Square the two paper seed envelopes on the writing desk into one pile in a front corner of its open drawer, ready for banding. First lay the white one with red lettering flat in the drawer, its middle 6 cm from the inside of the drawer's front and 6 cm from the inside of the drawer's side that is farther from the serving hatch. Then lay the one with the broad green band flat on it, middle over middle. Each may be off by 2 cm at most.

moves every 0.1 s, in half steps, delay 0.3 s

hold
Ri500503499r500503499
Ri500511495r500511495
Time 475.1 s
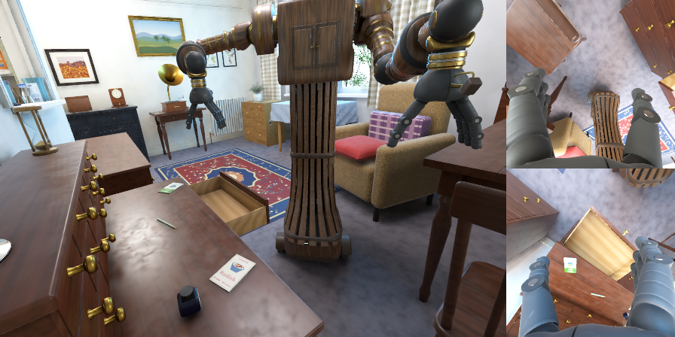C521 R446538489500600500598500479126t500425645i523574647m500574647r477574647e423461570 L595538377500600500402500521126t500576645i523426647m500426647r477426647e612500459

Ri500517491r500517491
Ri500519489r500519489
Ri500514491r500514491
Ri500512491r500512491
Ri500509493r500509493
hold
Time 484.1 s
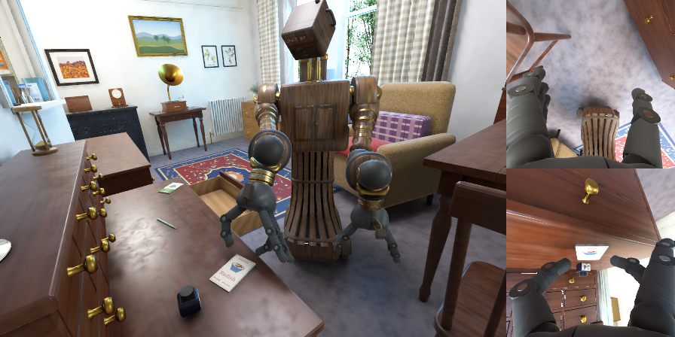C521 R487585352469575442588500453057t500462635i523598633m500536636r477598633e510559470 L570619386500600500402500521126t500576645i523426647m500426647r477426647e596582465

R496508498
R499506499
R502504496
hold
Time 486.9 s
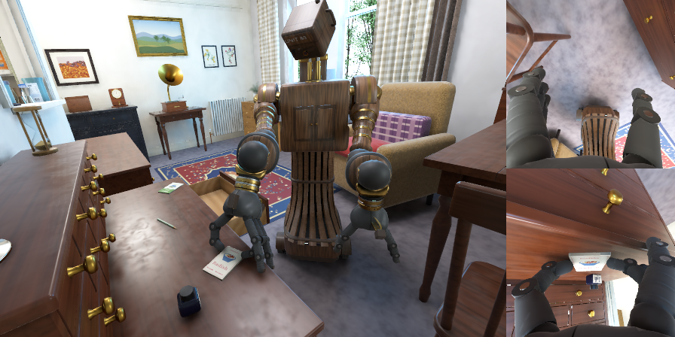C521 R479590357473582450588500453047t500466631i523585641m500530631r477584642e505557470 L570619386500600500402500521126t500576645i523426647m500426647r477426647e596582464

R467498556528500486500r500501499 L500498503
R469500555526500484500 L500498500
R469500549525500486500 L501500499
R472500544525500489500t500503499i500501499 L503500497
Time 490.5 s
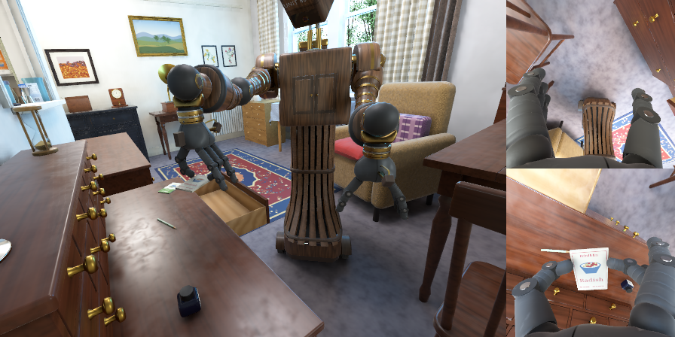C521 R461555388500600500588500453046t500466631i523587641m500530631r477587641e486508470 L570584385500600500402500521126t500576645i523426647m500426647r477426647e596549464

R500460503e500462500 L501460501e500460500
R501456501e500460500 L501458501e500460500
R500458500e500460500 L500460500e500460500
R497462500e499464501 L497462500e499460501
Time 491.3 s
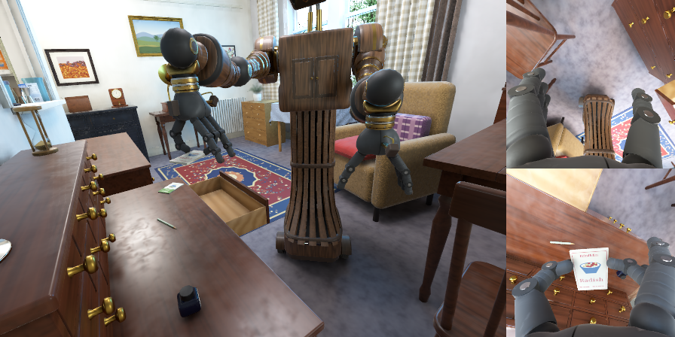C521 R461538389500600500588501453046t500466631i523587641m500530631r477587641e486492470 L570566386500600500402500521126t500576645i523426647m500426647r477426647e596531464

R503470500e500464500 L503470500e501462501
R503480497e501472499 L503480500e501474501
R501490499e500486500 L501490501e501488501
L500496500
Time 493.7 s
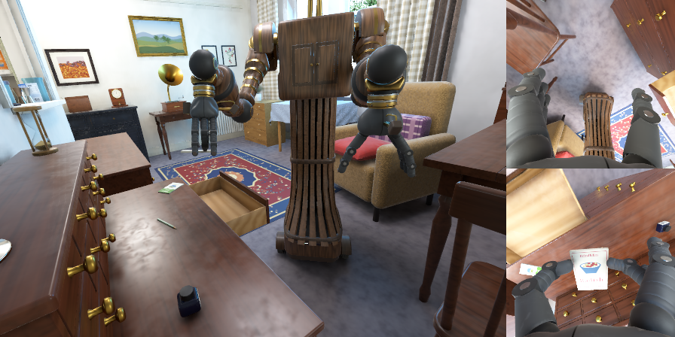C521 R461545412492597477513479403046t500466631i523587641m500530631r477587641e484529497 L570556386500600500402500521126t500576645i523426647m500426647r477426647e596518465

R524542524504564483500
R526542523505564485500
R527540521505562485500 L500498500
R527540521505564485500
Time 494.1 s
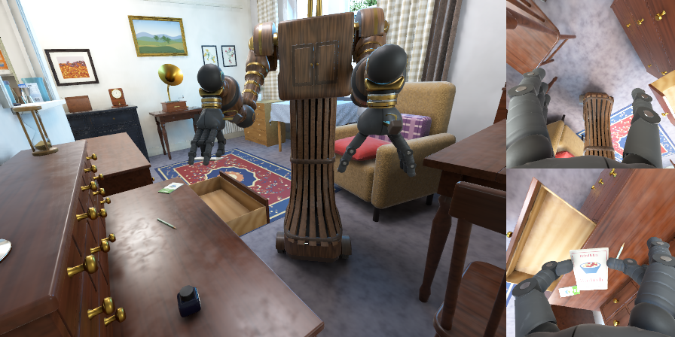C521 R465554419493598480465479409046t500466631i523587641m500530631r477587641e486535504 L570556386500600500402500521126t500576645i523426647m500426647r477426647e596518465

R527542519505564488500 L500498500
R527544516506564489500
R526546514509564489500
R525548516513564491500
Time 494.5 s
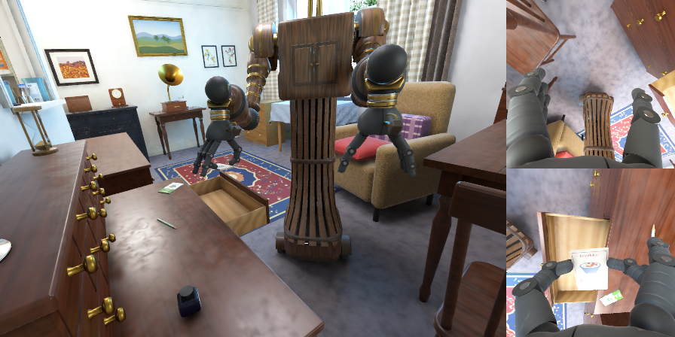C521 R471563423496599486424488436046t500466631i523587641m500530631r477587641e490539508 L570556386500600500402500521126t500576645i523426647m500426647r477426647e596518465

R523554517513556494500
R522564515510544496500
R519564507506528497500
R513552502
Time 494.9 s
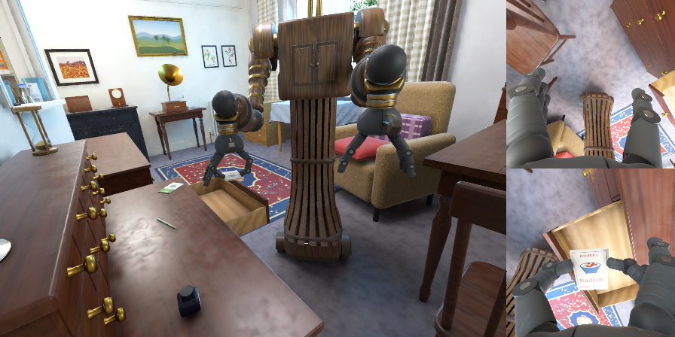C521 R476574427499600496402498478046t500466631i523587641m500530631r477587641e495541509 L569556386500600500402500521126t500576645i523426647m500426647r477426647e596518465

R504532502
hold
hold
hold
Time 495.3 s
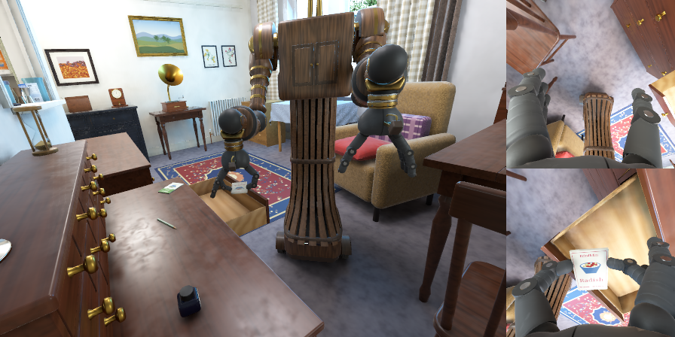C521 R480587429500600500400500495046t500466631i523587641m500530631r477587641e498543511 L570556385500600500402500521126t500576645i523426647m500426647r477426647e596518464

hold
hold
hold
R497498505
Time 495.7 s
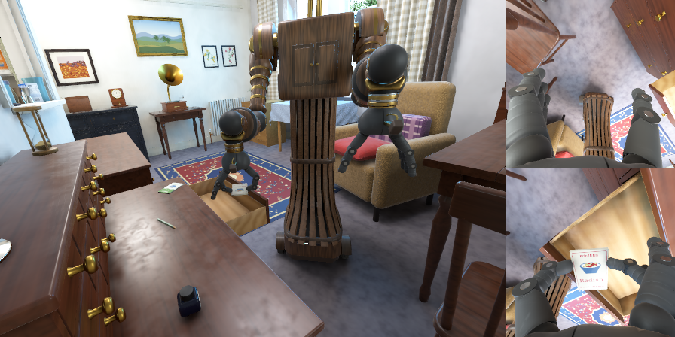C521 R480587429500600500400500494046t500466631i523587641m500530631r477587641e498543511 L570556385500600500402500520126t500576645i523426647m500426647r477426647e596518464

hold
hold
hold
L501498501
R500502500
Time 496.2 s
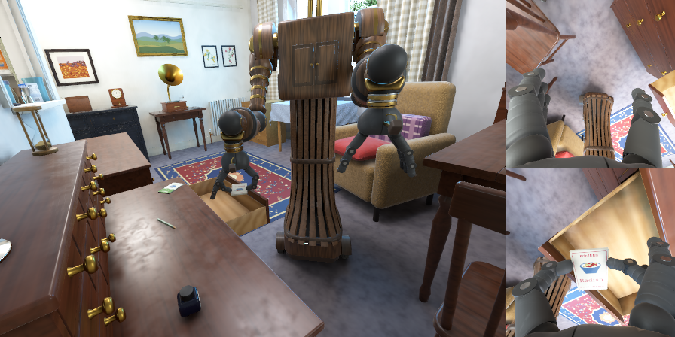C521 R480587429500600500400500495046t500466631i523587641m500530631r477587641e498544512 L570556385500600500402500521126t500576645i523426647m500426647r477426647e596518464

R499518496501498499500 L497500500
R499536493501496499500 L497500500
R498552491500492500500
R498562491499490501500
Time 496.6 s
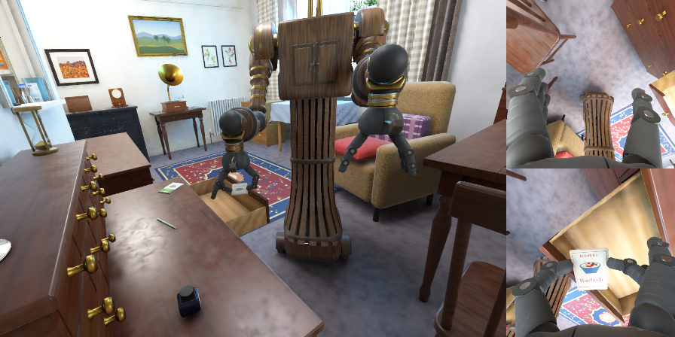C521 R480587429500600500400500494046t500466631i523587641m500530631r477587641e498544512 L570556386500600500402500521126t500576645i523426647m500426647r477426647e596518465

R498572494499492501500
R497576497500496500500
R500568497
R500554497
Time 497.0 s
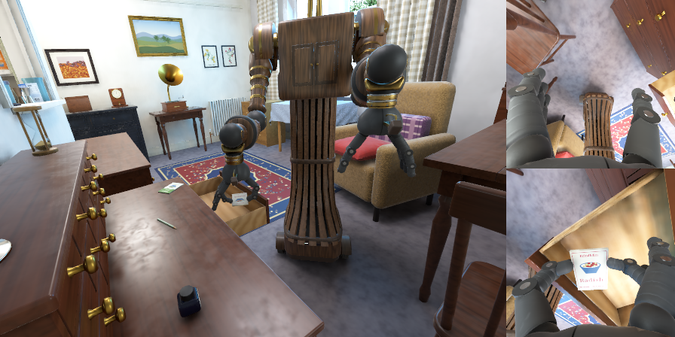C521 R479598427500600500401500489046t500466631i523587641m500530631r477587641e498543511 L570556386500600500402500521126t500576645i523426647m500426647r477426647e596518464

R501540501
R501526501
R500516503
R500508500
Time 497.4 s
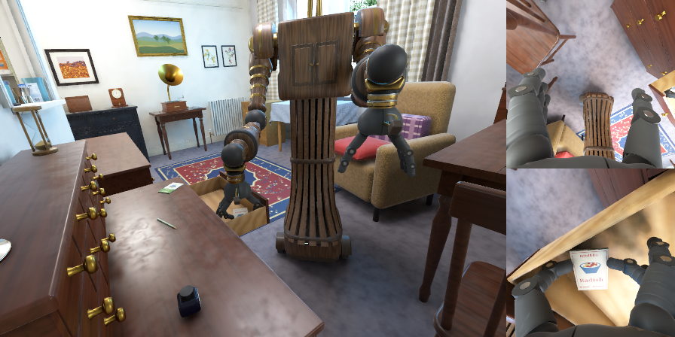C521 R479613426500600501401500487046t500466631i523587641m500530631r477587641e498542508 L570556385500600500402500521126t500576645i523426647m500426647r477426647e596518464

R501508499 L501500499
hold
R500506500500498497500
hold
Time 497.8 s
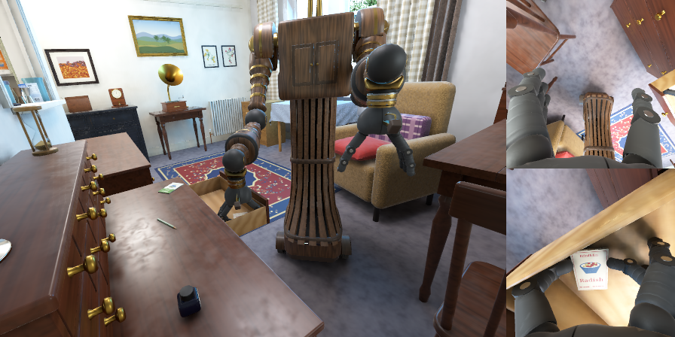C521 R479617427499600500401499487046t500466631i523587640m500530631r477587640e498541508 L570555386500600500402500521126t500576645i523426647m500426647r477426647e596518465

hold
R501502501t500502499m500497499r500499501 L499500499
R501498501t500501500i500499500m500499500r500499500
R500494500t500499501i500499500m500501500r500499500
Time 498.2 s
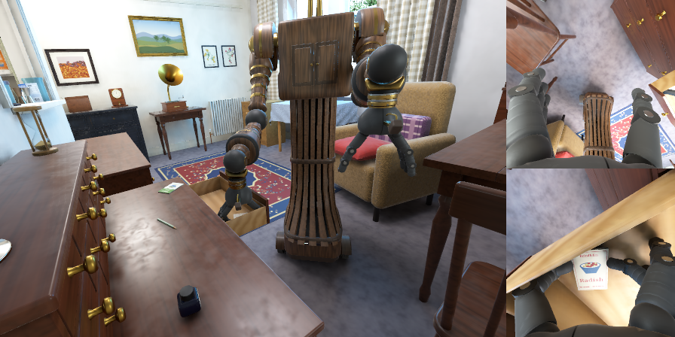C521 R479617426498600500401498487046t500466631i523588640m500530631r477588640e499541508 L570556386500600500402500521126t500576645i523426647m500426647r477426647e596518465

R500484503t500497503i500499500m500503500
R498464504500500497500t500497505m500504502 L499498501
R498444507t500498504i500506497m500506506r500506497
R502418517t500498502i500508495r500511493
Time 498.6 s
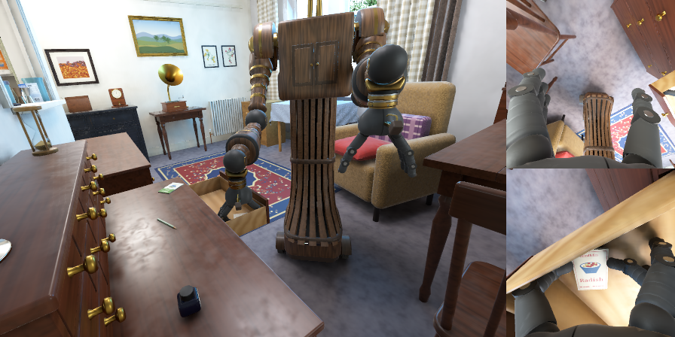C521 R479617426499600500401499487047t500466631i523588639m500530631r477588639e499542508 L570556385500600500402500520126t500576645i523426647m500426647r477426647e596518465

R505396530i500509494m500502503r500512492
R498382537497500500500i500509493r500509493 L500498503
R481378536493502501500i500508494r500506495
R451394535491512502500
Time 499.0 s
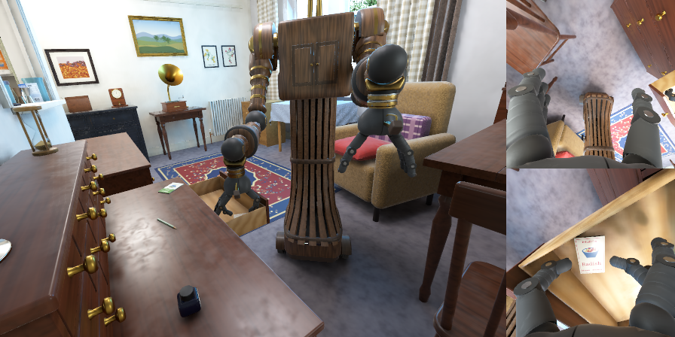C521 R479605428500600500401500487056t500463635i523592637m500536636r477592637e498544512 L570556385500600500402500521126t500576645i523426647m500426647r477426647e596518465

R423416534493520504500 L501500499
R396448531499526501500r500501499
R378476529506530497500 L500498500
R370490528512532495500
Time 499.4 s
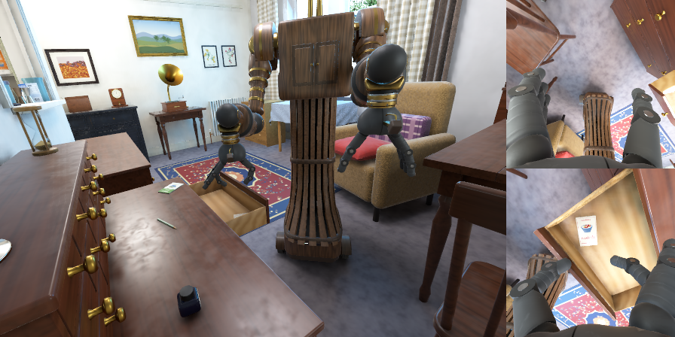C521 R475580436499600495400498491057t500462636i523602630m500537637r477601630e493546519 L570556386500600500402500521126t500576645i523426647m500426647r477426647e596518465

R371494527516532494500
R371496527520532493500
R373496525522530491500
R378500526514524495500
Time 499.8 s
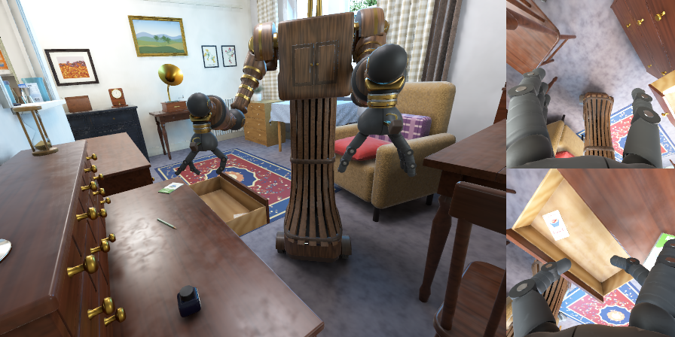C521 R449573442499600498401499513057t500462635i523602629m500537637r477602629e471539523 L570556385500600500402500521126t500576645i523426647m500426647r477426647e596518464

R392508526508518500500
R421520522
R452524519
R480516510
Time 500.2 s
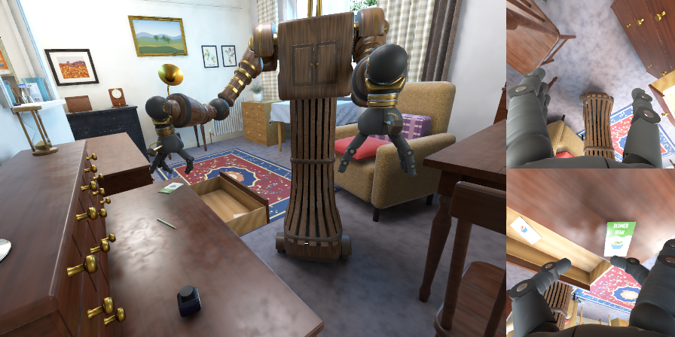C521 R422572448506599511406502534057t500462635i523602629m500537637r477602629e456526518 L570556385500600500402500521126t500576645i523426647m500426647r477426647e596518464

L501500499
R503500495 L501502499
R502500496
hold
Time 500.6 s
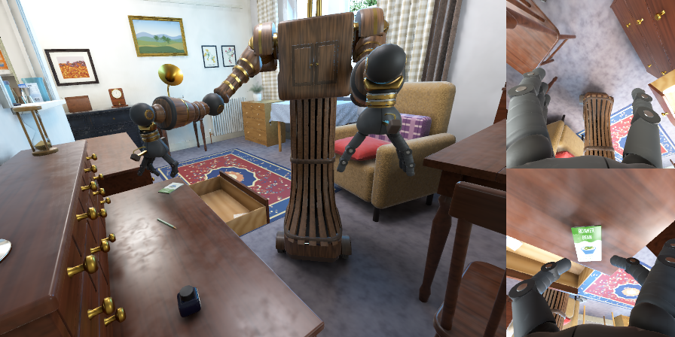C521 R409577453506599513407501538057t500462635i523602629m500537637r477602629e452521517 L569555386500600500402500521126t500576645i523426647m500426647r477426647e596518465

hold
R501514501500502500500
R503530503
R505540503
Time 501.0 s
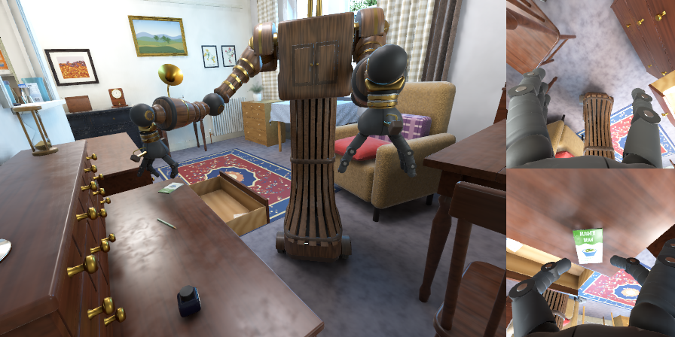C521 R409577451505599513407500538057t500462635i523602629m500537637r477602629e452521516 L570556386500600500402500521126t500576645i523426647m500426647r477426647e596518465

R504542502 L500498500
R503536503 L500498500
R503526503
R501518501
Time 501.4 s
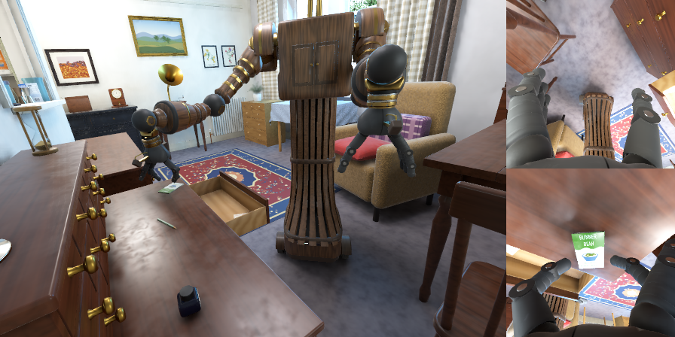C521 R410582452506599513408500538057t500462635i523602629m500537637r477602629e454523516 L570556386500600500402500521126t500576645i523426647m500426647r477426647e596518465

R501512501
hold
hold
hold
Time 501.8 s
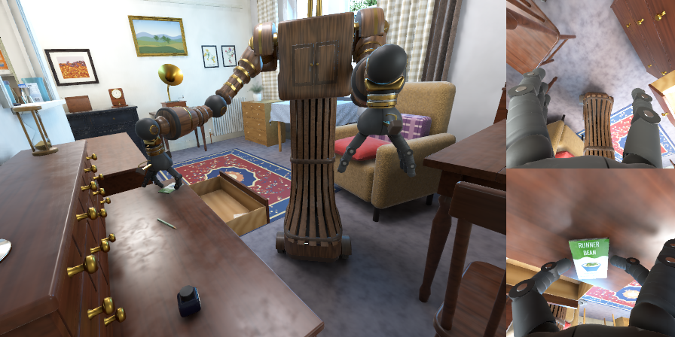C521 R410589452506599513408500538057t500462635i523602629m500537637r477602629e455524515 L570556386500600500402500521126t500576645i523426647m500426647r477426647e596518465

hold
R500500500
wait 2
R500502500t500504495m500495494
R500506500t500505494
R501506501m500495495
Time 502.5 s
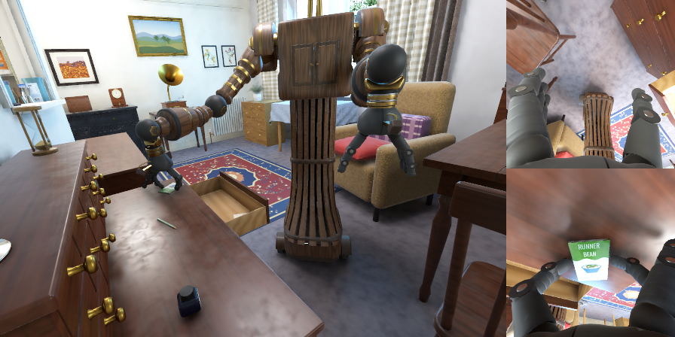C521 R410590452506599513408500538057t500462635i523602629m500537637r477602629e455524515 L570556386500600500402500521126t500576645i523426647m500426647r477426647e596518465

R501504501m500496498
R500504503t500501499
Rt500500503m500499500
Rt500500505i500499501m500496499r500498502
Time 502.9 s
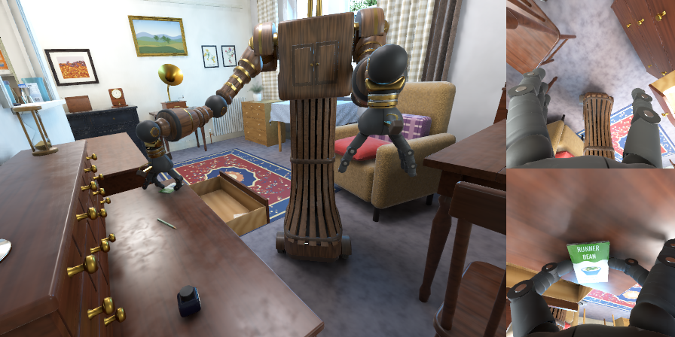C521 R411591452506599513408500538047t500466630i523602629m500531631r477602629e455524515 L570556386500600500402500520126t500576645i523426647m500426647r477426647e596518465

Rt500502504i500496503m500495499r500494505
Ri500494505
Rt500502501i500494505r500494505
R500506500i500494505r500494505 L503500500
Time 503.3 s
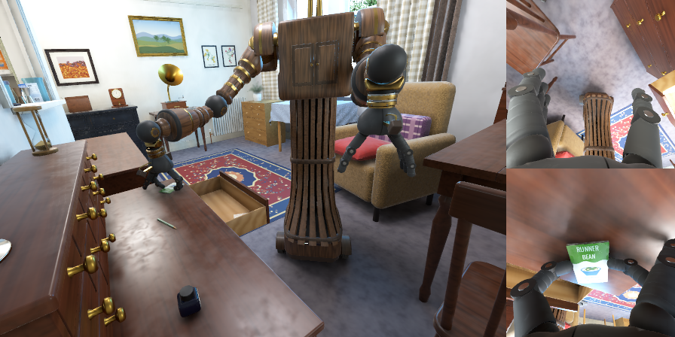C521 R411591452505599513408500538047t500466630i523602629m500531630r477602629e455524515 L570556386500600500402500521126t500576645i523426647m500426647r477426647e596518464

Ri500494505r500493505
Ri500496503r500495503
R501504501
R500492500r500497502 L497500500
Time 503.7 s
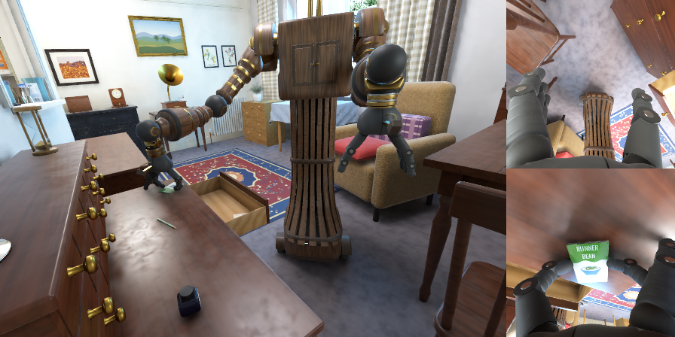C521 R411590452506599512408501538047t500466632i523598633m500530631r477596635e455524515 L570556386500600500402500521126t500576645i523426647m500426647r477426647e596518464

R500476497i500497502r500495503
R502452493t500504497i500498501m500495499r500494503
R509434489500498500500
R541434480500490500500m500496500
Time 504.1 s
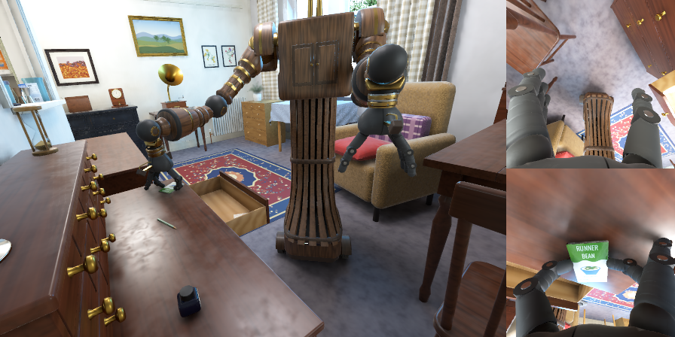C521 R411590452505599513408500538046t500465632i523594636m500529630r477590639e455524515 L570556386500600500402500521126t500576645i523426647m500426647r477426647e596518465

R577446472500482500500t500503498
R602470468494476505500
R615488470488474508500i500505496r500501500
R621498473485472508500 L501498501
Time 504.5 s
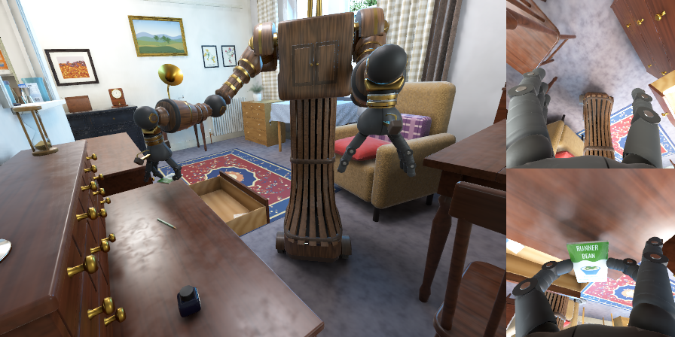C521 R414578449505599513406500535046t500466631i523588641m500530631r477584642e455524516 L570556386500600500402500521126t500576645i523426647m500426647r477426647e596518464

R619498471485472508500i500506496r500501500
R619500468488474508500 L501498501
R621502464491472505500 L501502499
R617510465496472501500
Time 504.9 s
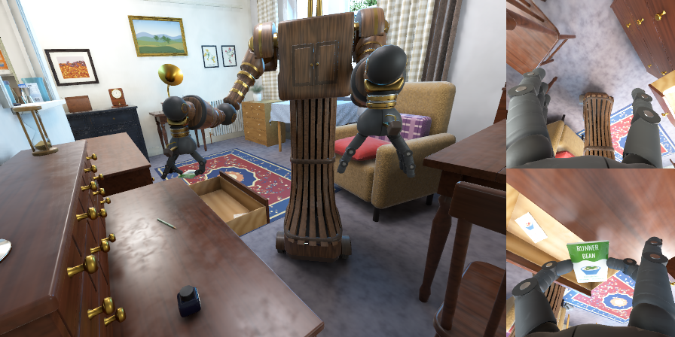C521 R438573442497600505401496517046t500466631i523587641m500530632r477585641e466535519 L569556386500600500402500521126t500576645i523426647m500426647r477426647e596518465

R608522470501476499500
R582538478507484496500
R555550483514490495500
R527552492520496493500
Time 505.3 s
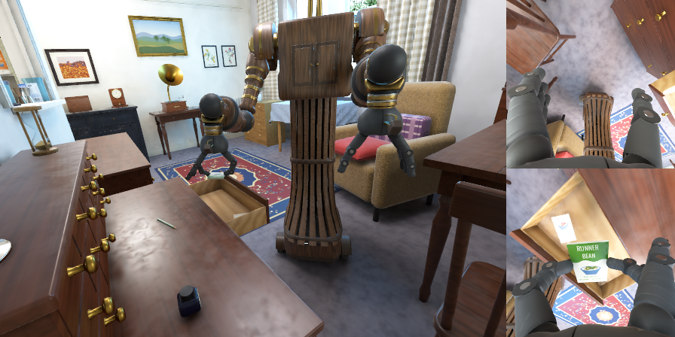C521 R464574435493600497400493496046t500466631i523593638m500530632r477585641e487543516 L570556385500600500402500521126t500576645i523426647m500426647r477426647e596518465

R510542496523500493500
R501522499514500495500r500501499
R500506500 L500498500
hold
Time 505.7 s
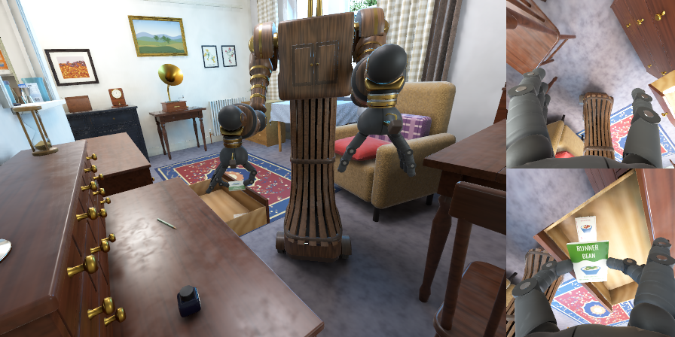C521 R478584431497600507401498487046t500466631i523593637m500530632r477585641e498542509 L570556386500600500402500521126t500576645i523426647m500426647r477426647e596518465

hold
R500514500
R500534500
R499550501
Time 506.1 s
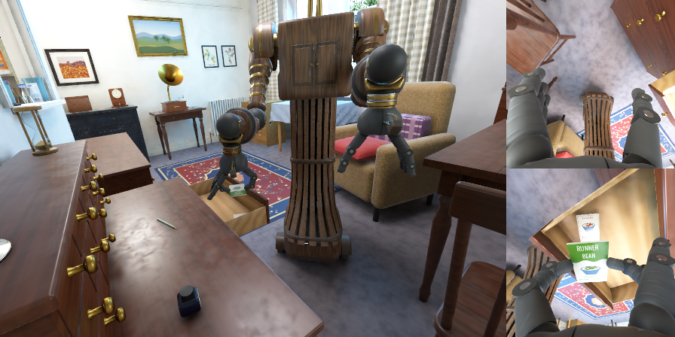C521 R478587431499599514401501487046t500466631i523593637m500530632r477586641e497540506 L570556386500600500402500521126t500576645i523426647m500426647r477426647e596518464

R499560501500502500500
R499568501
R500572500
R500564500
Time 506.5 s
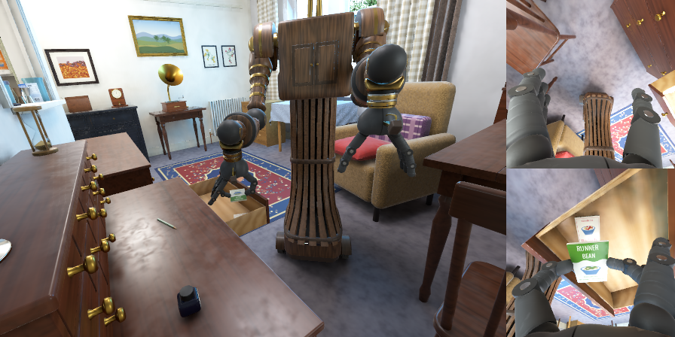C521 R478594431499599514401501487046t500466631i523593637m500530632r477586641e498540507 L570556385500600500402500521126t500576645i523426647m500426647r477426647e596518464

R500552500
R500538500
R501526501
R501516501
